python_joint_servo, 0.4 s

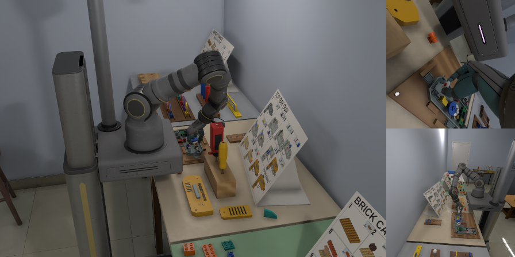R joints 30 55 56 124 -28 48 -141, 278 170 70, 15 28 -95, -99 2 -15, 7, tips 13 27 104, 13 55 105, 6 38 53. Torso joints 582. Base. Camera -32 -1268 901, 18 87 -46, 98 -21 -1
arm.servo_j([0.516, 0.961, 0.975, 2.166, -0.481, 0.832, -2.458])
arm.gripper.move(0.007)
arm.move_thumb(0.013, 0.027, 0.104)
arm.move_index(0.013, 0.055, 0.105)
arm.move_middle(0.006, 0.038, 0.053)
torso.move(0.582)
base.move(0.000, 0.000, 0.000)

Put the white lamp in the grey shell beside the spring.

arm.servo_j([0.495, 0.990, 0.940, 2.159, -0.502, 0.805, -2.459])
arm.gripper.move(0.000)
arm.move_thumb(0.013, 0.034, 0.102)
arm.move_index(0.014, 0.047, 0.103)
